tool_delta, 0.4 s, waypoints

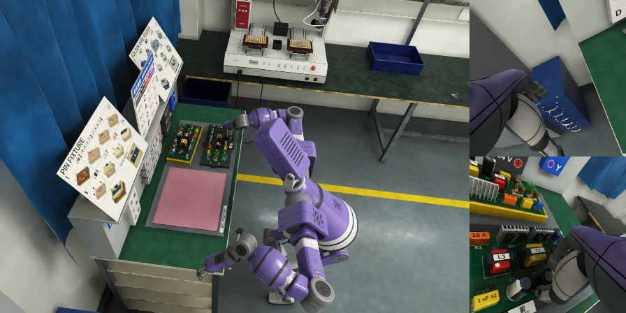R 33 1416 1464, 0 100 2, -63 -1 77, 17, tips 15 25 124, 15 69 126, 7 44 64, -11 42 57. L -7 1283 572, 0 100 0, 98 0 19, 96, tips 15 12 123, 21 -106 124, 4 -106 125, -13 -107 122. Base. Camera 1480, 4 73 68, 100 -6 0

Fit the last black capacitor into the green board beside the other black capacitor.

R500500491500500500501t500500500i500500500m500499509r500498508 B500500500
